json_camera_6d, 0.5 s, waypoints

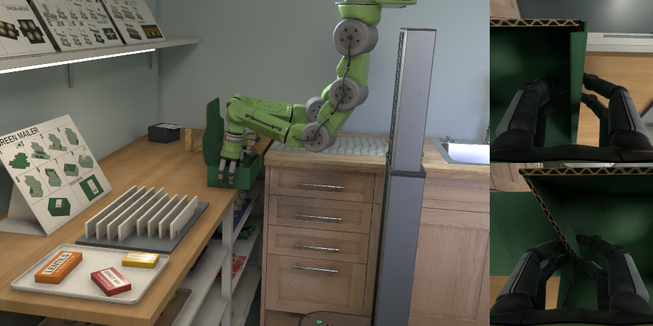R -26 20 2100, -1 97 25, -16 25 -96, 0, tips 18 -1 143, 18 13 141, -18 4 142, -18 -10 145. L -64 63 1905, -16 95 28, -20 25 -95, 4, tips 18 13 143, 18 -7 141, -18 -6 143, -18 14 143. Base. Camera 1477, 2 -96 -27
{"right": {"position": [-0.026, 0.020, 2.100], "rotation": [0.987, 0.048, -0.152, -0.159, 0.249, -0.955], "gripper": 0.000, "thumb": [0.018, -0.001, 0.143], "index": [0.018, 0.013, 0.141], "middle": [-0.018, 0.004, 0.142], "ring": [-0.018, -0.010, 0.145]}, "left": {"position": [-0.064, 0.063, 1.905], "rotation": [0.967, 0.208, -0.148, -0.199, 0.250, -0.948], "gripper": 0.004, "thumb": [0.018, 0.013, 0.143], "index": [0.018, -0.007, 0.141], "middle": [-0.018, -0.006, 0.143], "ring": [-0.018, 0.014, 0.143]}, "base": [0.000, 0.000, 0.000]}

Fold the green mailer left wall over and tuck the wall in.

{"right": {"position": [-0.026, 0.023, 2.100], "rotation": [0.987, 0.046, -0.153, -0.160, 0.247, -0.956], "gripper": 0.000, "thumb": [0.019, 0.010, 0.136], "index": [0.018, -0.002, 0.134], "middle": [-0.018, -0.010, 0.135], "ring": [-0.018, 0.004, 0.139]}, "left": {"position": [-0.064, 0.072, 1.908], "rotation": [0.977, 0.137, -0.162, -0.190, 0.232, -0.954], "gripper": 0.000, "thumb": [0.018, 0.001, 0.138], "index": [0.018, 0.007, 0.133], "middle": [-0.018, 0.011, 0.134], "ring": [-0.018, -0.006, 0.134]}, "base": [0.000, 0.000, 0.000]}
